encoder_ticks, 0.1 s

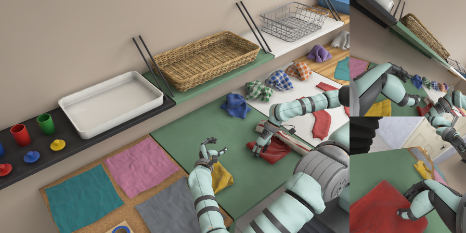R joints 52 37 -65 95 90 -58 -18, 412 -23 13, 0 0 -100, 0 100 0, 30, tips 12 18 104, 18 61 105, 4 61 106. L joints 1 60 -10 114 142 -32 12, 425 223 208, 0 -99 -17, -100 1 0, 45, tips 13 -11 104, 18 -68 105, 3 -68 105. Torso joints 237. Base. Camera -147 796 1028, 64 -42 -65, -58 -81 -4
2634,2474,1307,3134,3071,1390,1845,30,12,18,104,18,61,105,4,61,106,2054,2735,1938,3345,3666,1684,2181,45,13,-11,104,18,-68,105,3,-68,105,237,0,0,2048

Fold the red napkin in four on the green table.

2632,2471,1307,3130,3071,1392,1840,30,12,18,104,18,61,105,4,61,106,2056,2734,1936,3343,3665,1684,2181,45,13,-11,104,18,-69,105,3,-68,105,237,0,0,2048
